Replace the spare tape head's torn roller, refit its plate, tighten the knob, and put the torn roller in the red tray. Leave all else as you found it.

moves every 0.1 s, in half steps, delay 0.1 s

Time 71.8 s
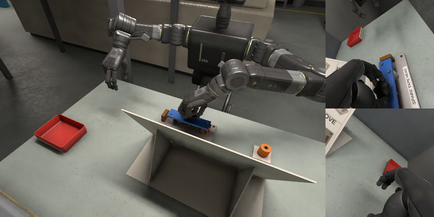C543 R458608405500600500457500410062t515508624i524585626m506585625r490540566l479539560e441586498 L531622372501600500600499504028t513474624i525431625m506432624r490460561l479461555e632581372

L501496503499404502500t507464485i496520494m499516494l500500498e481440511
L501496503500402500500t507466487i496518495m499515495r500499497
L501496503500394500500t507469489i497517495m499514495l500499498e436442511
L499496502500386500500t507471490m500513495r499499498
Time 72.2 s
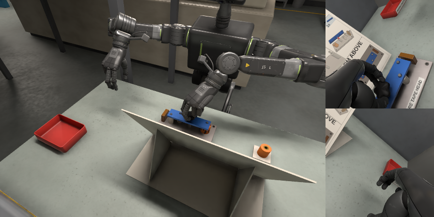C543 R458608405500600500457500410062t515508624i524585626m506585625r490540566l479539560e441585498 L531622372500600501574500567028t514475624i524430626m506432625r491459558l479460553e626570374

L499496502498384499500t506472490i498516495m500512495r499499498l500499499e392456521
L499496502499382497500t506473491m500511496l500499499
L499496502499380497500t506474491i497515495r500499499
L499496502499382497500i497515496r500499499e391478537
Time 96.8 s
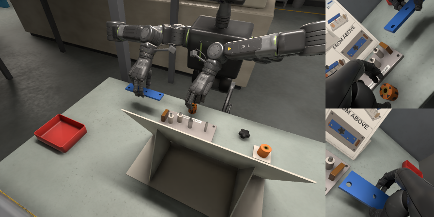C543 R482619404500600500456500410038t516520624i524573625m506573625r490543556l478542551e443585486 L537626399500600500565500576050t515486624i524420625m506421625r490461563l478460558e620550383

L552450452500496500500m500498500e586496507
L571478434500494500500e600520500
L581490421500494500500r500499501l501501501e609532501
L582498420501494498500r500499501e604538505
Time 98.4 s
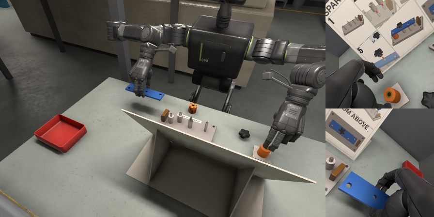C543 R483619404500600500456500410038t514520624i524573625m506573625r490543556l478542551e443586486 L593622342500600500552500585054t515488624i524419625m506419625r490460566l479461560e678575395

hold
hold
hold
hold
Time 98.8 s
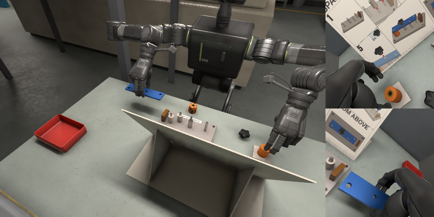C543 R483619404500600500456500410038t514520624i524573625m506573625r490543556l478542551e443585486 L593623341500600500552500585054t515488624i524419625m506419625r490460566l479461560e678576395

hold
hold
Rt504530491 L498496503
hold
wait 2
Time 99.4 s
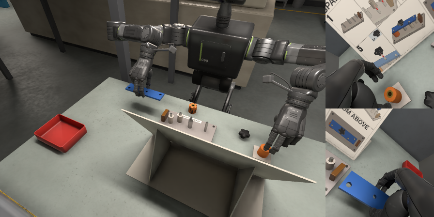C543 R483619404500600500456500410038t515520624i524573625m506573625r490543556l478542551e443585486 L593623341500600500552500585054t515488624i524419625m506419625r490460566l479461560e678576395

L501512506t500497500i500503500m500503500
L503526507t501493500l500500499
L503542507t500498500i500502500m500502500
L501546506t500494500i500503500m500503500
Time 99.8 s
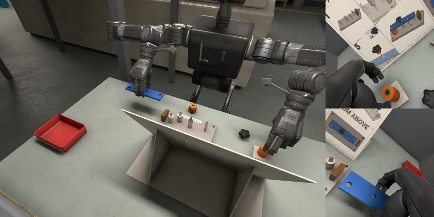C543 R483619404500600500456500410038t515520624i524573625m506573625r490543556l478542551e443585486 L593626342500600500552500586047t515484624i524421625m506421625r490460566l479461559e679577395

L500540504t501481497i499510499m500510498r500500498l500499498
L501528503t500497500i500504500m500504500r500500501l500500501
L501514503t500497500i500507500m500507500r500500501l500500501
Lt500505501i500509501m500498501
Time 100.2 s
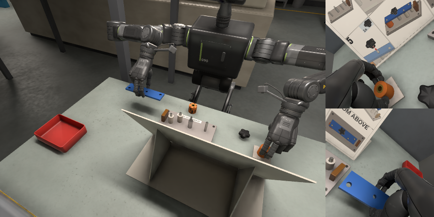C543 R483619404500600500456500410038t515520624i524573625m506573625r490543556l478542551e443585486 L593634342500600500552500585033t515476624i523427625m506428625r490460565l479461559e679579394

Lt501487497i499506499m500506498r500500499l500500499
Lt503471490i498511496m499512495r500500497l501500497
L501494503t504465487i498512495m499515494
L500480500t503469488i499514495m500513495r500500497l501499497
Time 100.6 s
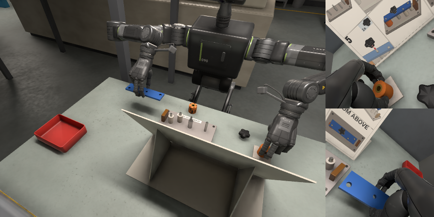C543 R483619404500600500456500410038t515520624i524573625m506573625r490543556l478542551e443585486 L593634342500600500552500585028t516473623i523430625m505430624r490460564l479461557e679580394

L500460500t503468488i498518495m500516495r500500497
L495440504t502468487i498519495m500517494r500500497l500500498
L487428509t503466485i498519494m500518493r500500497l500500498
L468430517500504500500t503465485i498520494l500500498
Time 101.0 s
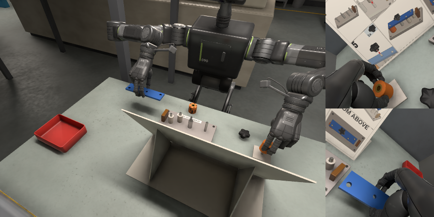C543 R483619404500600500456500410038t515520624i524573625m506573625r490543556l478542551e443585486 L593626342500600500552500585027t516473623i524430625m506431624r490460561l479460555e679578395

L446444529500506500500t503464484m500518493r500499497l500499498
L424468541500508500500l500499498e448454474
L408486550501510498500e437450469
L400496552500510500500r499499499l500499499e427456465
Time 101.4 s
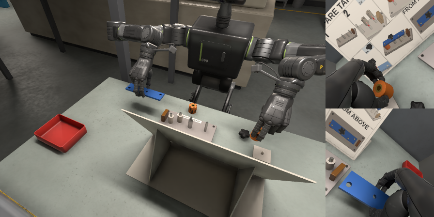C543 R483619404500600500456500410038t515520624i524573625m506573625r490543556l478542551e443585486 L581617349500600500556500583027t516473624i525431625m506431624r490459557l478459552e673571391

L399498554500510500500e422460466
L402500553500510500500e418464469
L403498552500510500500t503465485i497519494r500499499e417466473
L409496549499510502500e416470479
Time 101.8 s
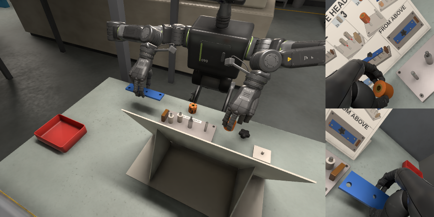C543 R483619404500600500456500410038t515520624i524573625m506573625r490543556l478542551e443585486 L560617360501600500561499579027t516473624i525431625m506431624r490458557l478458551e657562385

L423500543499508502500e424478485
L448504529501506503500
L470508517
L490506508
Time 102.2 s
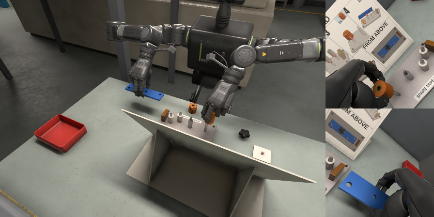C543 R482619404500600500456500410038t515520624i524573625m506573625r490543556l478542551e443585486 L545618367500600500566500576027t516473624i525431625m506431624r490458556l478458551e641558381

L500502504500500500500
hold
L502498501
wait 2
Rt502531491i498483496 L504498500
hold
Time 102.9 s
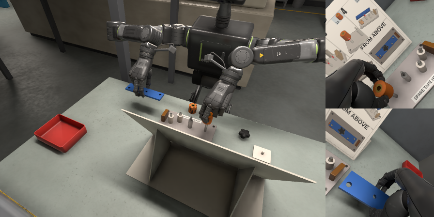C543 R482619404500600500456500410038t515520624i524573625m506573625r490543556l478542551e443585486 L545619368500600500566500576027t516473624i525431625m506431624r490458556l478458551e640558381

hold
hold
L502502504
L504506505
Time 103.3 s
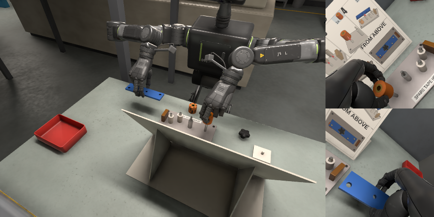C543 R482619404500600500456500410038t515520624i523573625m506573625r490543556l478542551e443585486 L545619368500600500566500576027t516473624i525431625m506431624r490458556l478458551e640558381

L505508503
L503506499
L503506499
L502504501
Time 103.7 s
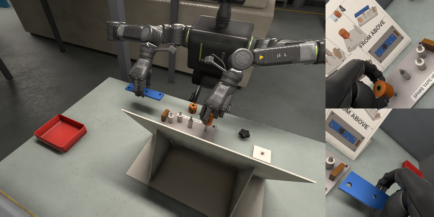C543 R483619404500600500456500410038t515520624i523573625m506573625r490543556l478542551e443585486 L546621368500600500566500576027t516473624i525431625m506431624r490458556l478458551e640559381

hold
hold
hold
L501512503
L501526503
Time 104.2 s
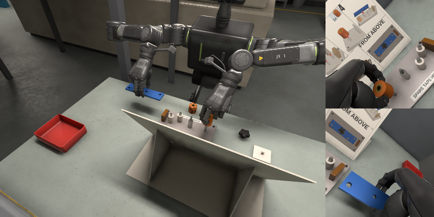C543 R483619404500600500456500410038t515520624i523573625m506573625r490543556l478542551e443585486 L546621368500600500565500576027t516473624i525431625m506431624r490458556l478458551e640559380

L502542501
L502544501e494514491
L503538502
L502526501t502474490i497514496m500513495
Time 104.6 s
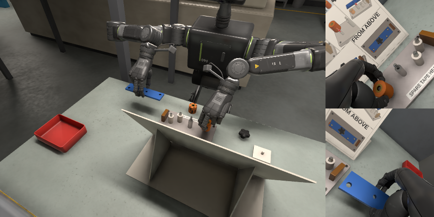C543 R483619404500600500456500410038t515520624i523573625m506573625r490543556l478542551e443585486 L545630368500600501566500575027t516473624i525431625m506431624r490458556l478458551e639562379

L502516501t500491498i499505499m500505499
Lt500501500i500499500m500499500
hold
Lt500501500i500498500m500498500
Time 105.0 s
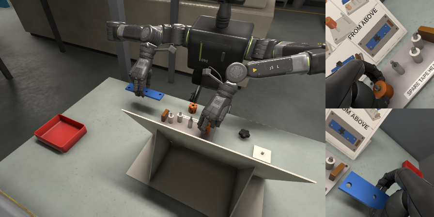C543 R483619404500600500456500410038t515520624i523573625m506573625r490543556l478542551e443585486 L546633368500600500566500576031t516476624i525429625m506429624r490458556l478458551e638564378

L502500501t500501500i500498500m500498500
Lt500506500i500494500m500494500r500501501l500501501
Lt500512500i500491500m500490500r500503503l500502504
Lt500509500i499494500m500493500r500501506l500501503
R508496498 L502492501i499498500m500498500r500500505l501502503
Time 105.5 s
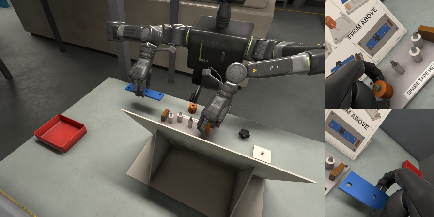C543 R482619404500600500456500410038t515520624i523573625m506573625r490543556l478542551e443585486 L546633368500600500566500576044t516481624i525423625m507423625r490459558l478460553e638564378

R518496490 L502476501t499501500r500500503l501501504
R536498478 L503456502r500500502
R559498464 L507432500r500500502l500499503
R578498453 L523428498t500501500i500498500m500498500r500500502l500500502e529472521
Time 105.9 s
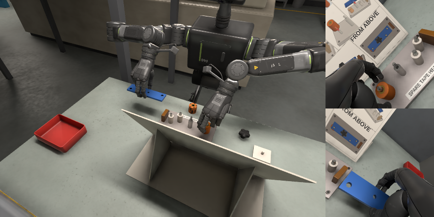C543 R487619401500600500456500410038t515520624i523573625m506573625r490543556l478542551e445584478 L546628368500600500566500575051t515486624i524421625m507421625r490460563l479461558e640561380

R587498446 L551448495500496500500r500500502e551484523
R589498446 L581476492500494500500r500500502e579506525
R589498446 L597496489500494500500e593526526
R591498444 L605504489500494500500e598538532
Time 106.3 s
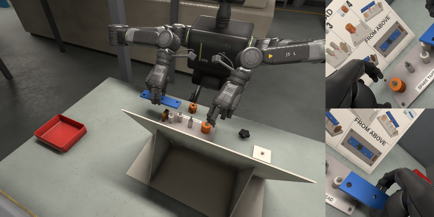C543 R502619391500600501456501410038t515520624i523573625m506573625r490543556l478542551e452582463 L555619367500600500564500577053t515487624i524419625m507419625r490460565l478461560e650559383

R589500443e566486419 L606508490500494500500e598544539
R581500447 L596512490500494500500
R572496454 L580522494498494499500
R558502466 L557532496
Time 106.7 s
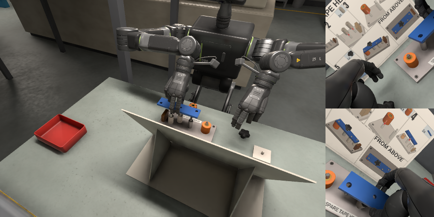C543 R520619379500600501456500410038t515520624i523573625m506573625r490543556l478542551e465579445 L576621364499600500561501580053t515487624i524419625m507419625r490460566l478461560e670568391

R534508481 L527530498
R514512493 L508522503
L498510503
hold
